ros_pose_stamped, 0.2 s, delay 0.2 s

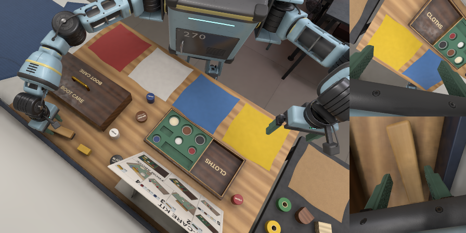R 537 -581 58, -1 -2 -100, 98 -20 0, 55. L 530 274 381, 0 0 -100, 0 -100 0, 110. Base. Camera 813 -58 969, -42 -2 -91, -17 98 6
right_pose: {position: {x: 0.5369, y: -0.5813, z: 0.0577}, orientation: {x: 0.775, y: 0.632, z: -0.008, w: 0.003}}
right_gripper: {position: 0.0549}
left_pose: {position: {x: 0.5304, y: 0.2740, z: 0.3813}, orientation: {x: 1.000, y: 0.001, z: -0.001, w: 0.001}}
left_gripper: {position: 0.1100}
base: {forward: 0.0000, left: 0.0000, turn_left: 0.000}

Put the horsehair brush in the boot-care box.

right_pose: {position: {x: 0.5370, y: -0.5818, z: 0.0525}, orientation: {x: 0.775, y: 0.632, z: -0.008, w: 0.004}}
left_pose: {position: {x: 0.5302, y: 0.2737, z: 0.3812}, orientation: {x: 1.000, y: 0.001, z: -0.001, w: 0.001}}
base: {forward: -0.0002, left: 0.0002, turn_left: 0.000}
